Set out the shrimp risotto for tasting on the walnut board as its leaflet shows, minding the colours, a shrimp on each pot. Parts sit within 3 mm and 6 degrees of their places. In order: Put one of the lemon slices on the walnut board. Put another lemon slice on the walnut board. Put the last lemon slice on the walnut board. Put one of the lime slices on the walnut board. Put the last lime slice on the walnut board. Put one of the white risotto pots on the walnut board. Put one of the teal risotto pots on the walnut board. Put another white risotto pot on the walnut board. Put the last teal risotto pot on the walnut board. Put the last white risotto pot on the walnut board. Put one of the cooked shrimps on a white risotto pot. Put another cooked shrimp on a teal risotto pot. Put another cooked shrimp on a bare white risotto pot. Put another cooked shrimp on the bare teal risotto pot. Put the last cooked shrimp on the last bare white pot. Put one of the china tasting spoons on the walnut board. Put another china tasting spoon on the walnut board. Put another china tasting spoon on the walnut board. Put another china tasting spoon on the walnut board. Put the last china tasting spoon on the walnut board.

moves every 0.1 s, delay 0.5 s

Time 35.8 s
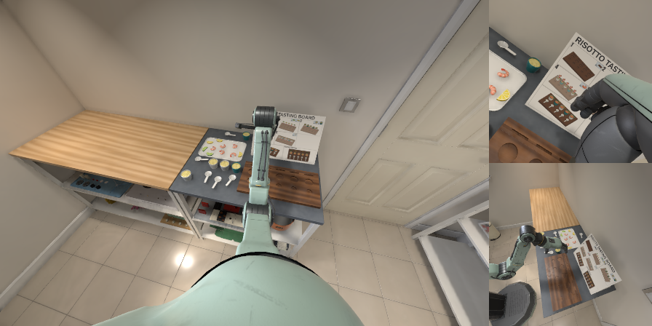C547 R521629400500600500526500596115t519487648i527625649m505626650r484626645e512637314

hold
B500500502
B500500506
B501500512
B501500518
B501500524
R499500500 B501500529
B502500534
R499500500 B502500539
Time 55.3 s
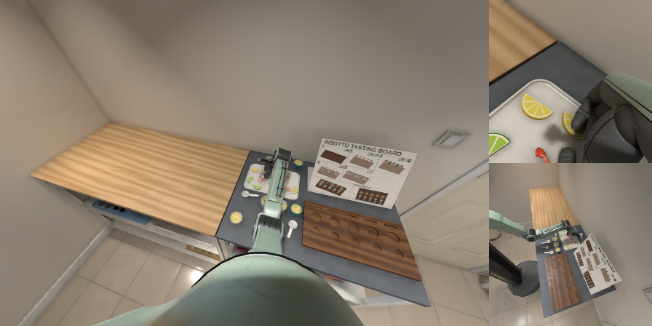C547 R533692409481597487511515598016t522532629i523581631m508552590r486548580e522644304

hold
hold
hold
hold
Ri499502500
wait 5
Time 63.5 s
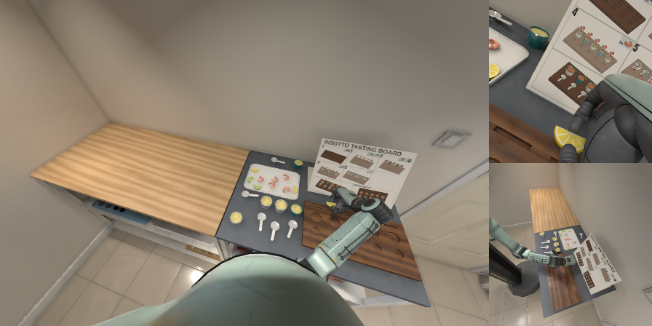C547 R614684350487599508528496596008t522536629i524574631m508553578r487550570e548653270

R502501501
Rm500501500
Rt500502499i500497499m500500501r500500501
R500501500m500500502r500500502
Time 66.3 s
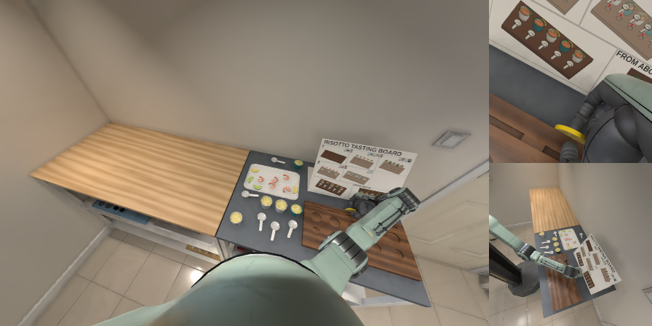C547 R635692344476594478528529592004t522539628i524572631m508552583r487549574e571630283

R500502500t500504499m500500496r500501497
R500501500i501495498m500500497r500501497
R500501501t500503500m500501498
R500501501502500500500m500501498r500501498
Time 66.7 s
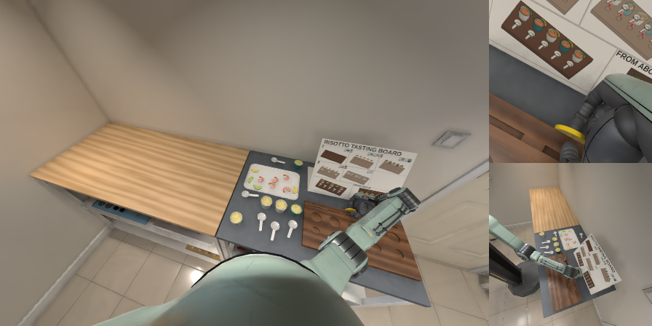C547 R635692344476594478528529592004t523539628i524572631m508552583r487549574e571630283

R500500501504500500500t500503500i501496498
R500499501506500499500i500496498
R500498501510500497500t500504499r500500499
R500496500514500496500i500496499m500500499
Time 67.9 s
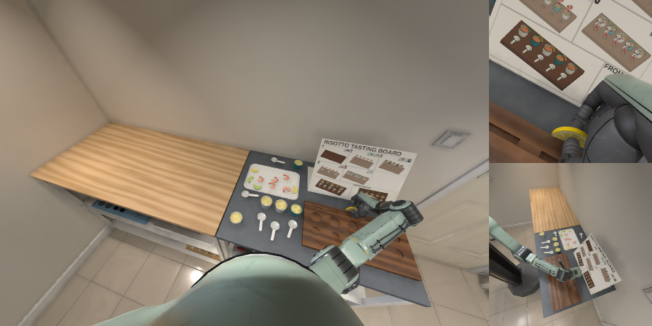C547 R636690346483598502529504596000t522545627i525565630m508553576r486551568e566640275

R499500498m500499504r500498503
R498500493i500498499m500499504r500498503
R497501489500500501500r500499502
R497502490
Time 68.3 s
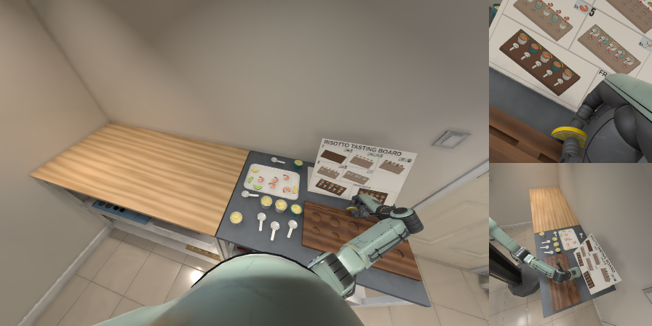C547 R636689346485598510529494595000t522545627i525566630m508554575r486552567e563643272

R498503493
R499503497
R500503499
R500502500
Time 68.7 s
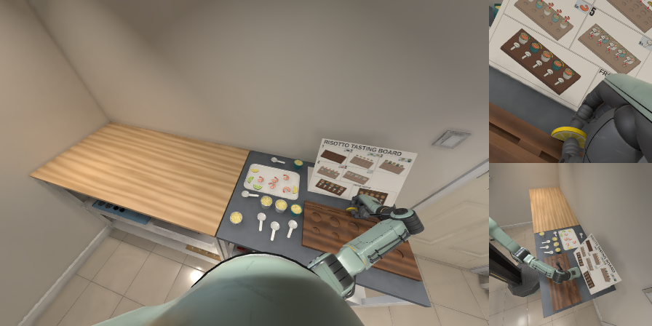C547 R635689345485598510529494595000t522545628i525566631m508553579r487550570e563643271

hold
hold
Rm500500501
Rt500501500i500499500m500500501
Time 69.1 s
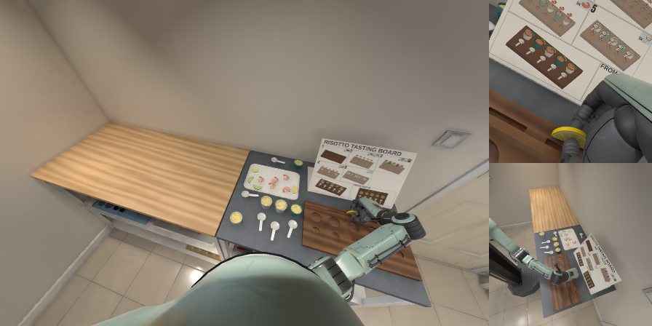C547 R634690342485598510529495595000t522545628i525566631m508553579r487550571e562645269

Rt500499500i500501500m500500499
Rm500500499
Rt500498500i500501500
Ri500501500
Rt500498500i500502500
Ri499503500m500500502r500499502
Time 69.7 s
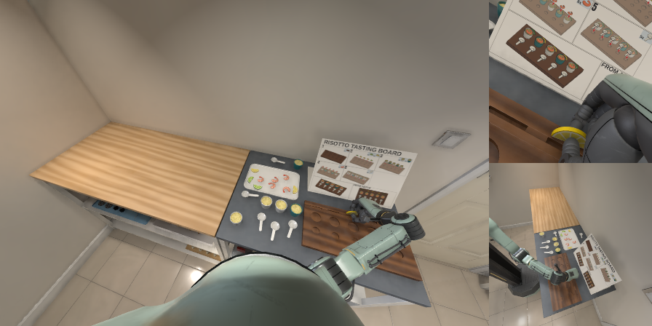C547 R634691342484598510529495596000t522545628i525566631m508553580r487550571e562645269

Ri499503500m500499506r500499505
Rt500500501m500500507r500499506
R500498500m500500506r500499506
R500494500m500499504
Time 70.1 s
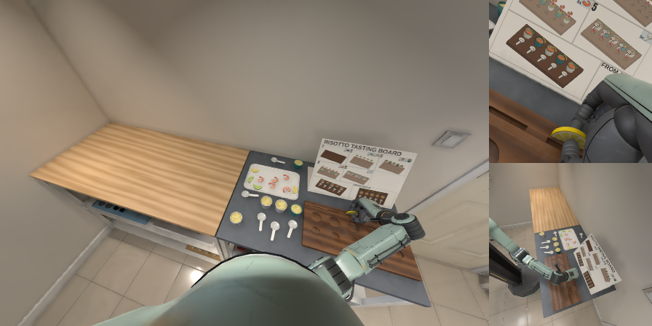C547 R635691342484598510529495596000t522543628i525567631m508553579r487550571e562645269

R500492500m500500503
R499495500r500500501
hold
R500500500m500500501
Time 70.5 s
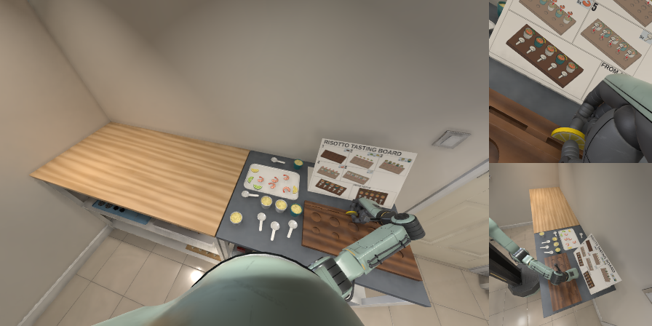C547 R635691342484598510529495596001t522541628i524571631m508552584r487549575e562645269

hold
Rt500502500i500497500
Rt500505500i501495500
Ri501495500
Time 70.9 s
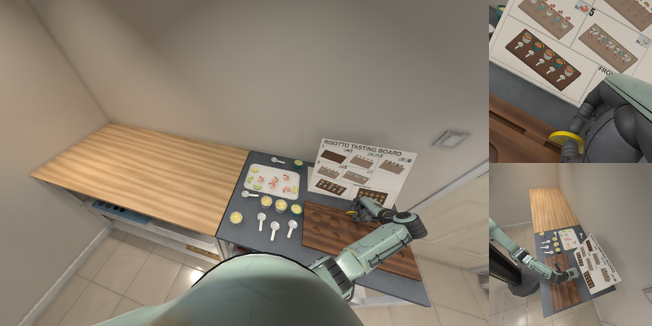C547 R634688342485598510529495595001t522542629i524571631m508552589r487548579e562645269

Rt500504500i501494500
Rt500500499i500498499
Rt501502498i501497498m500500498r500500499
Rt501505496i501496496m500499496r500500496
hold
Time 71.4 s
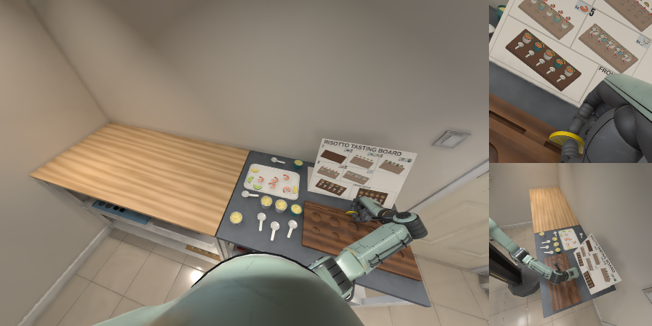C547 R634688342484598510529495596000t522544629i524569631m508552589r487548579e562645269

R500497500t501506498i501495498m500500496r500500496
R501491499m500500496r500500497
R506487497500501500500m500500496r500500497
R520491491501504500500i500495497m500500496r500501497
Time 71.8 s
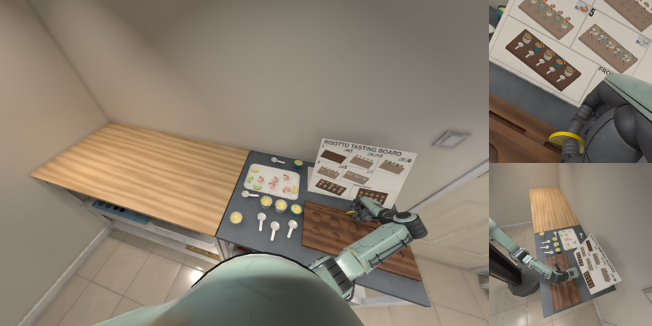C547 R634688342484598510529495595000t522545629i525566631m508552589r487548579e562645269

R531496485502507500500
R535500482502508499500m500500496r500501497
R532502483502507499500
R522505488502505499500m500501497r500501497
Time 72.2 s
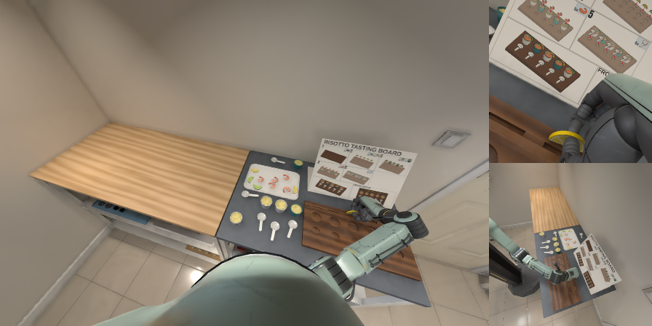C547 R635686342484598510529495596000t522546628i526566631m508552584r487548574e562644269

R512506494501503499500
R505505498500502499500
Rm500502499r500502499
R500500500
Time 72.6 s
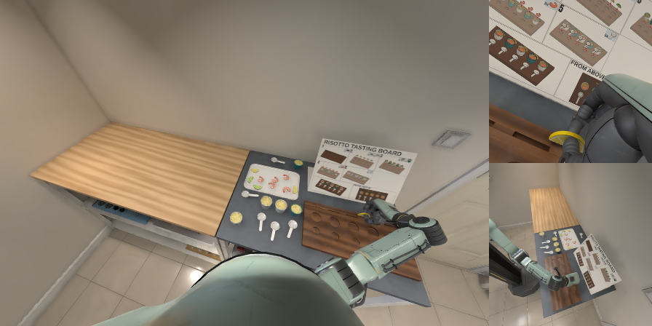C547 R646684336486598514538492592000t522546628i525566631m508552579r487549571e568640267

hold
R500500500499500498500
R499502500497500495500
R499504500497501493500
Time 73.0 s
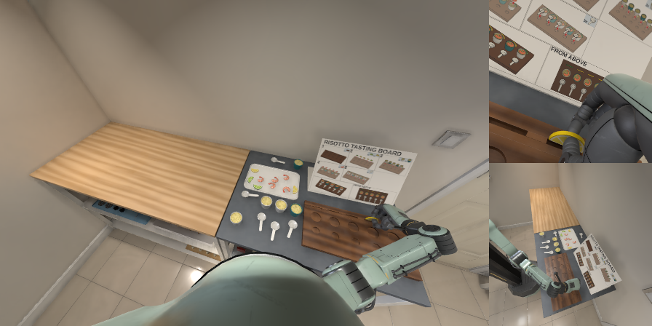C547 R653686333487598516542491590000t522546628i525566631m508553576r487550568e571638266

R499505500498501495500
R499503500
R500503500
R500504500
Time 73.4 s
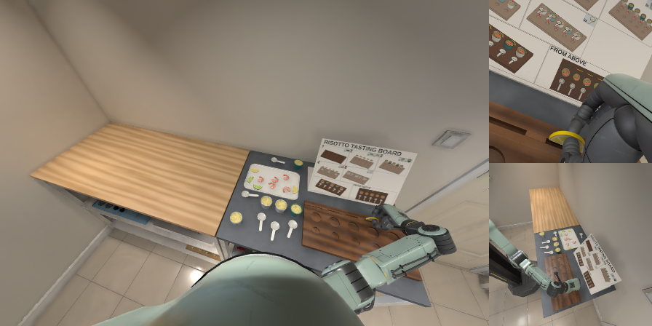C547 R654686333488598516542491590000t522546628i525566631m508554576r487552567e571639266

R500503500
R499503500
hold
hold
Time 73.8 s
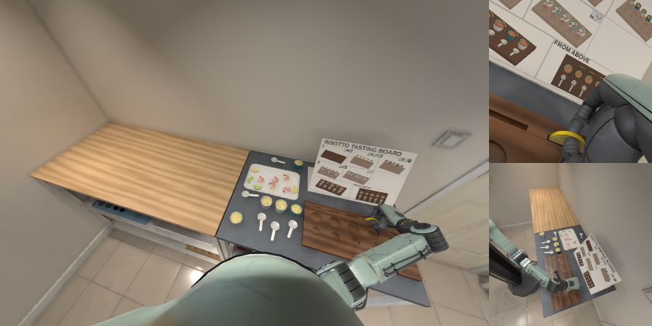C547 R654688333496599513543490590000t522546628i525566631m508554576r487552567e568641266

Rt501504498
Rt500502499i500498499
Rt500499500i500500501
R500501500i500501500
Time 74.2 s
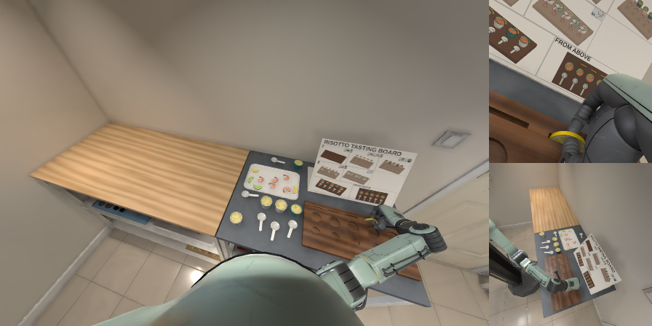C547 R654689333496599513543490590000t522546628i525566631m508554576r487552567e567641266

Rt500499500i500501500
Rt500499500i500501499
Rt500498500i500502500
Rt500494500i499506499m500499502r500499502
Ri499506500m500499506r500498506
Rt500497500i499504500m500500507
